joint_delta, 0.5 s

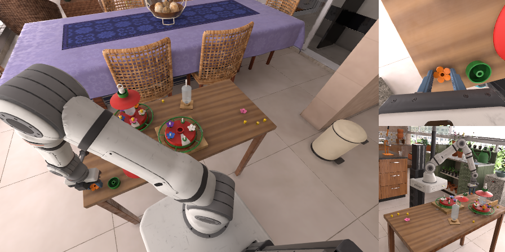R joints -45 42 113 1 25 65, 404 349 15, 0 1 -100, -36 -93 -1, 39. Torso joints 476. Base. Head -31 52. Camera -12 111 740, 53 -32 -79, -51 -86 0

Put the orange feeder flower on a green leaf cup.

R523451530500519487490 B500500500 E501500
